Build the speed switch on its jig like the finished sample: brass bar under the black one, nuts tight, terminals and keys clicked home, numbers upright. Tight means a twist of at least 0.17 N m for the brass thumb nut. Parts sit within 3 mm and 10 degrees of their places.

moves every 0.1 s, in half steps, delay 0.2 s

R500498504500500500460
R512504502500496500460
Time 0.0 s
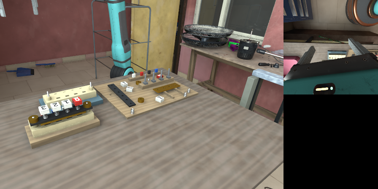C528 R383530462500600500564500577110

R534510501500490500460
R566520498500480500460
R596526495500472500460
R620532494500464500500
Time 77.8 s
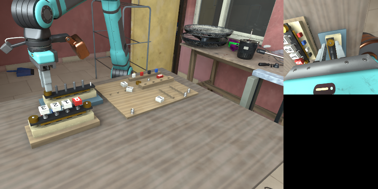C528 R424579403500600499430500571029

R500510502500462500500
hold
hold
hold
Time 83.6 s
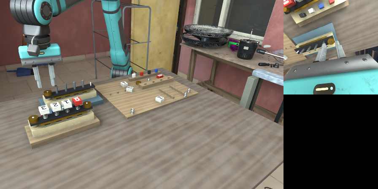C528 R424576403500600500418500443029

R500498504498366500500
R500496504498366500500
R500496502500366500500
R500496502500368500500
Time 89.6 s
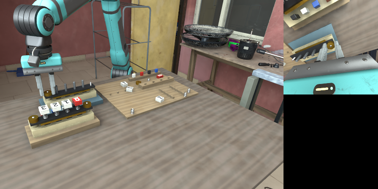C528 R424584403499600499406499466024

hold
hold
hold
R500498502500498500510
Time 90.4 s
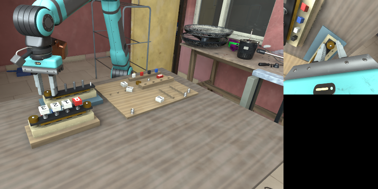C528 R424584403500600500400500509030

R500468502
R500464502
R500466502
R500472504500490500500
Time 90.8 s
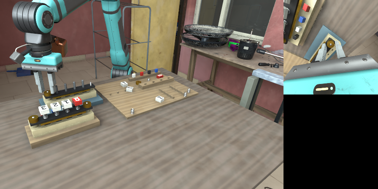C528 R424581403500600500400500509029

R500482502500454500500
R500490502500416500500
R500496502500390500500
R500498502500384500500
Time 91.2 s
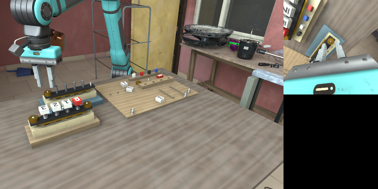C528 R424576403500600500400500500029

R500498504500384500500
R500498502500384500500
R500496504498384500500
R498498502498386500500
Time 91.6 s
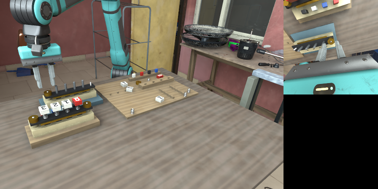C528 R424576403500600500423500436029

R498506504498392500500
R500518502500398500500
R500528502500408500500
R500532502500420500500
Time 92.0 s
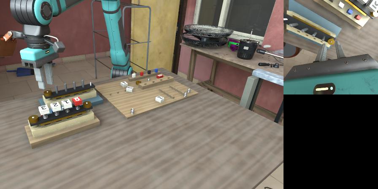C528 R424577403500600500484500401029

R500528502498436500500
R500520504498454500500
R500508502498476500500
hold
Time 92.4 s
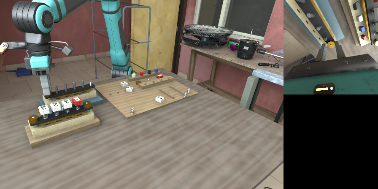C528 R424583403500600500535500406029

R500498502500498500500
R500498504500500500500
hold
hold
R498496502500500500487
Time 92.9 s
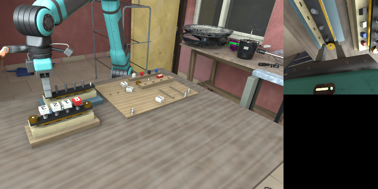C528 R424584403500600500546500411029

hold
hold
hold
hold
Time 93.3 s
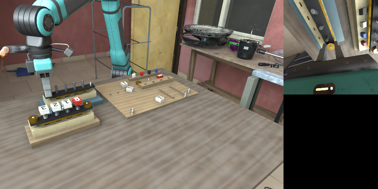C528 R424584403500600500546500411023

R500496502500512500492
R500496502500528500500
R500496502500554500500
R498496502500576500500
R498496504500596500500
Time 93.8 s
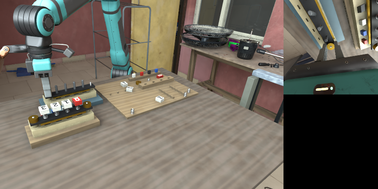C528 R424584403500600500536500407023

R498496504500608500500
R498496504500604500500
R498496504500590500500
R498496504500576500500
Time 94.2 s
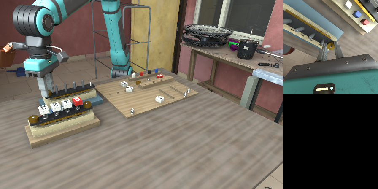C528 R424584403500600500478500403023

R500496504500570500500
R500496504500570500500
R500496506500570500500
R500496506500570500500
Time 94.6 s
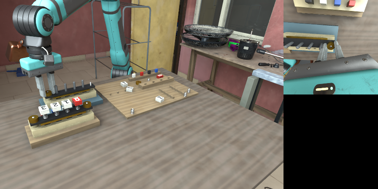C528 R424584403500600500434500425023

R500496506502570500500
R500496504502570500500
R500496504502568500504
R500496504500568500500
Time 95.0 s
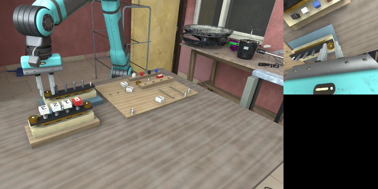C528 R424584403500600499408500460022

R500496504500568500500
R500496504500552500500
R500496504500530498500
R500496502500498500500
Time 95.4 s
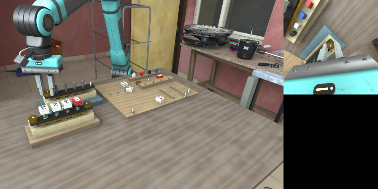C528 R424584403499600500400499501022

hold
hold
hold
hold
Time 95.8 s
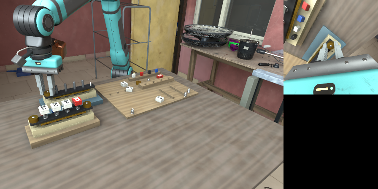C528 R424584403500600500400500505022

R500496502500496500515
hold
hold
hold
hold
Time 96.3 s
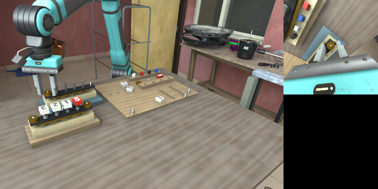C528 R424584403500600500400500503037

R500478504
R500454504
R506418508498492500500
R514398514498482500500
R539406531500452500500
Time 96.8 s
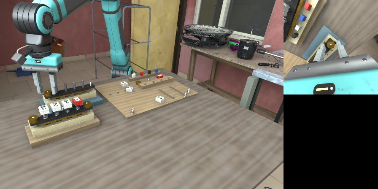C528 R424581403500600500400500503037

R564432550500420500500
R582464565500396500500
R588484569500388500500
R586498569500388500500
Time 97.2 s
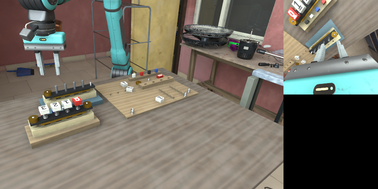C528 R430566407500600500403500478037

R586506567500388500500
R586510569500388500500
R588512571500386502500
R588516569500386502500
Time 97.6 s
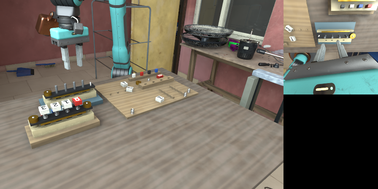C528 R446565419500600499440499420037

R586518569500388500500
R586522569502388500500
R586526569502388500500
R588528569500388500500
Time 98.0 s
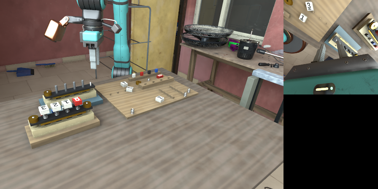C528 R461568432499600499506499400037

R586530569500388498500
R586534569500388498500
R586538569500388500500
R584544565500392500500
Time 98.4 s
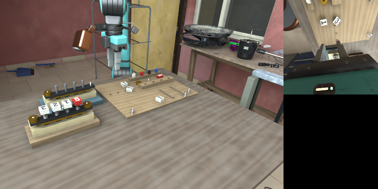C528 R477573444499600500569500428037

R578546562500398500500
R566552554502412498500
R553554544502430498500
R535550529500454498500
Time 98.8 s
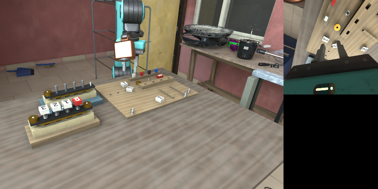C528 R492581455498600499599501488037

R518544515500478498500
R506528506500492498500
hold
hold
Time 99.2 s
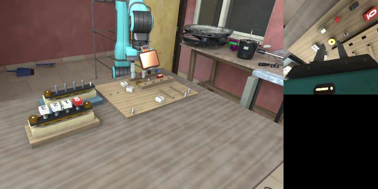C528 R500591461499600499597501522037

hold
R502506500
R502516500
R502524500
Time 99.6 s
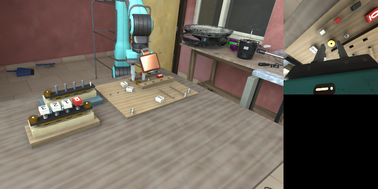C528 R500593461500600500597500523037

R502520502
R500510502
hold
hold
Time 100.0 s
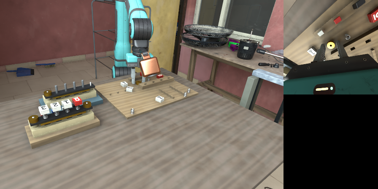C528 R500597461500600500597500523037

hold
R500498502500500500483
hold
hold
hold
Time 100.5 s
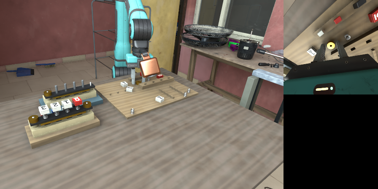C528 R500597461500600500597500523031

hold
hold
R494476496500490500500
R484454490500474500500
R467434477500446500500
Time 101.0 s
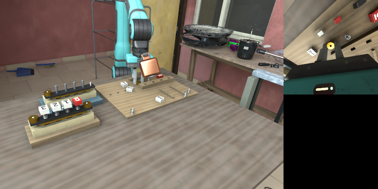C528 R500597461500600500597500523022

R453432467500422500500
R441434456500402500500
R434438450500394500500
R432446448500388500500
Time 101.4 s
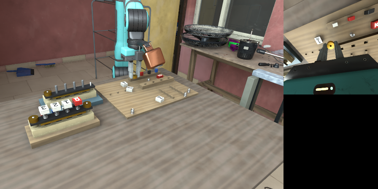C528 R494586456500600500583500555022

R432452448500386500500
R432458450500386500500
R430460450500386502500
R430464450500388502500
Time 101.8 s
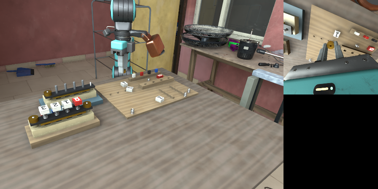C528 R482577446500600499529500596022

R432468448500386502500
R432472450500386502500
R432480448500388502500
R434488452500392502500
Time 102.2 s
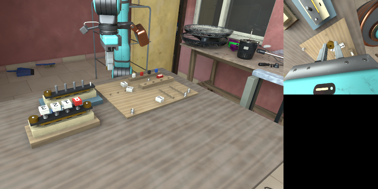C528 R470571437500600499459501591022

R439500456500400500500
R451518465500420500500
R465538475500442502500
R482546487500468502500
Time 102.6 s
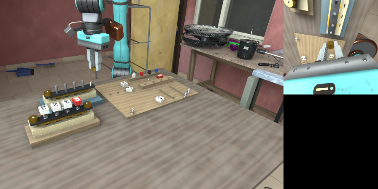C528 R458570428501600499412501547022

R492542496
R498524502
R500508504
hold
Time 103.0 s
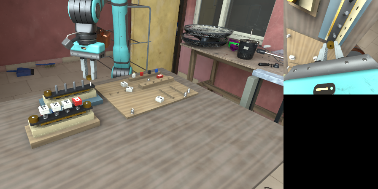C528 R455578425500600500404500529022

hold
R500498502
R500500502
R502502502
R502506502
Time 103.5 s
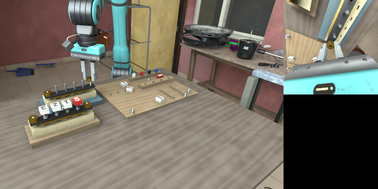C528 R455579425500600500404500529022

R500508502
R498510502
R498510502
R500512502
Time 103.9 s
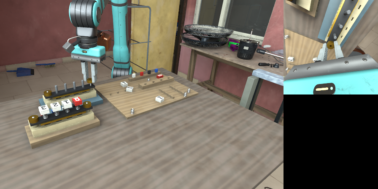C528 R455580425500600500404500529022

R500510502
hold
hold
R500498502500514500500
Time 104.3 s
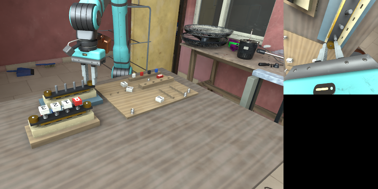C528 R455583425500600500404500529023

R500498502500534500500
R500498502500562500500
R498498502500584500500
R498498502500606500500
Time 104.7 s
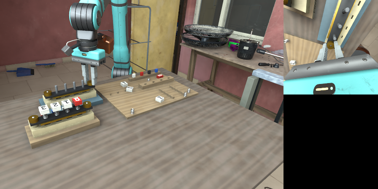C528 R455583425500600500409500540022

R498498502500618500500
R500498502500626500500
R500498504500628500500
R500498504498630500500
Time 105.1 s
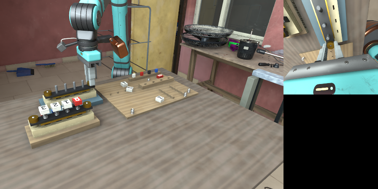C528 R455583425500600500452500588022

R500498504498628500500
R500498504500628500500
R500498504500628500500
R500498504500630500500
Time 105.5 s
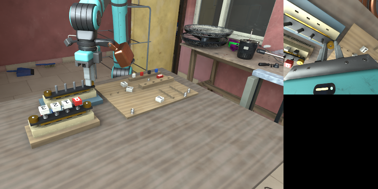C528 R455583425500600500530500595022

R500498504500628500500
R500498504500612500500
R500498504500584502500
R500498504500558502500
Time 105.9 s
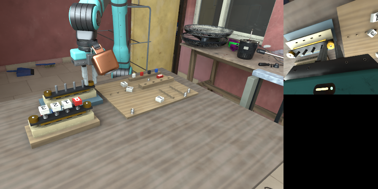C528 R455583425500600500589500545022

R500498504500546500500
R500498504500542500500
R500498504500542500500
R500498504500554500500
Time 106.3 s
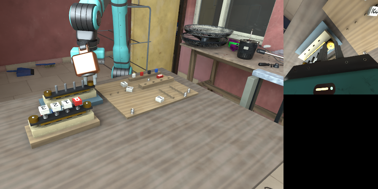C528 R455583425500600500600500507022

R500498504500582500500
R500498504500608500500
R500498504500624500500
R500498502500628500500
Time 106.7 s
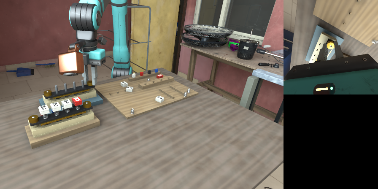C528 R455583425500600500595500468022

R500498502500628500500
R500498502500628500500
R500498502500628500500
R500498502500630500500
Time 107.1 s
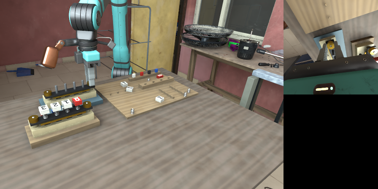C528 R455583425500600499544499410022

R500498502500630500500
R500498502500628500500
R500498502500628500500
R500498502500628500500
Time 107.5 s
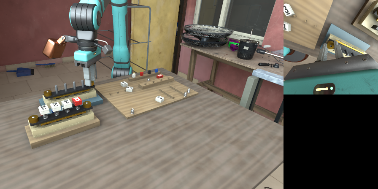C528 R455583425500600499465499406022

R500498502500628500500
R500498502500628500500
R500498502500600498500
R500498502500558498500
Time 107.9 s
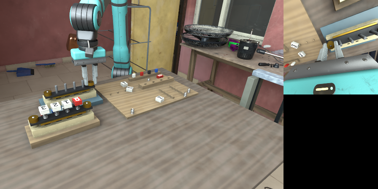C528 R455583425499600500408499460022

hold
hold
hold
R500498502500500500506
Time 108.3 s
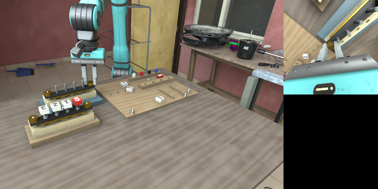C528 R455583425500600500400500494022

hold
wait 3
R498490504
R500482504
R500470502
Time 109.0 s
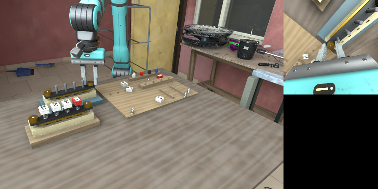C528 R455583425500600500400500494028

R500466502
R500468502
R500474502500488500500
R500484502500448500500
